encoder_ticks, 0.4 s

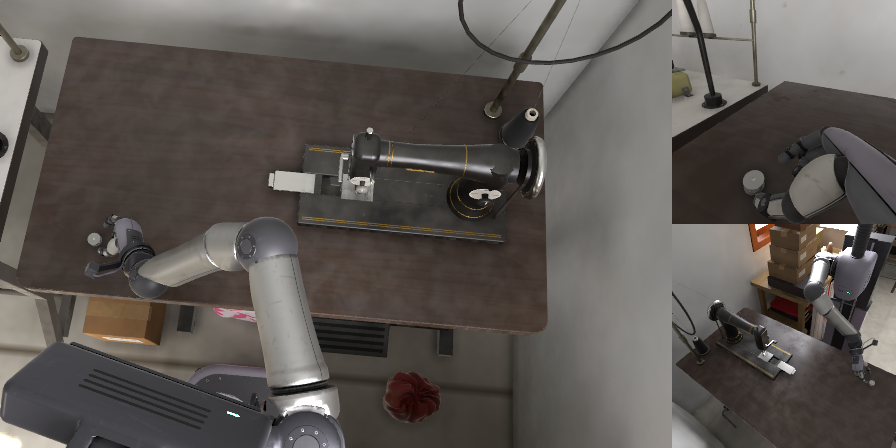R joints 96 -13 49 95 16 47 -2, 409 275 37, 0 71 -71, 100 0 0, 26, tips 13 13 105, 13 66 105, 5 37 62, -9 34 55. Torso joints 756. Camera 109 -154 1239, 30 -2 -96, 8 -100 5
3145,1899,2606,3130,2225,2588,2023,26,13,13,105,13,66,105,5,37,62,-9,34,55,756

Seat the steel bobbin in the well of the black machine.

3037,1878,2643,3025,2216,2579,1931,20,13,16,104,13,62,105,5,37,62,-9,34,55,755
